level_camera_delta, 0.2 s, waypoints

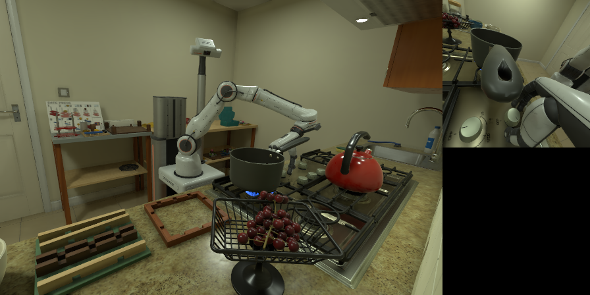R 305 345 911, 3 97 -26, -99 0 -11, 53, tips 21 29 176, 34 104 178, 9 103 177, -14 57 90, -31 56 80. Base. Camera 1296, 2 26 96, 100 -6 0

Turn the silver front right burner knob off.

R499500501500458500501t500500500i500500500m500499500r500500503l501500503 B500500500
